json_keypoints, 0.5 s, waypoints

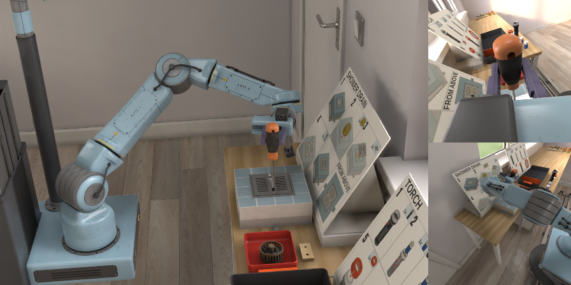R 591 -93 231, -23 -97 -5, -97 22 1, 33. Base. Camera 404 -1583 1078, 1 87 -49, 100 -5 -5
{"arm": {"points": [618.1, 23.7, 237.7, 616.8, -99.0, 231.2, 565.4, -87.1, 231.8]}, "base": [0.0, 0.0, 0.000]}

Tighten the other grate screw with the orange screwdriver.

{"arm": {"points": [654.3, 1.8, 233.4, 597.7, -104.3, 226.4, 580.9, -93.4, 226.4]}, "base": [0.0, 0.1, 0.000]}
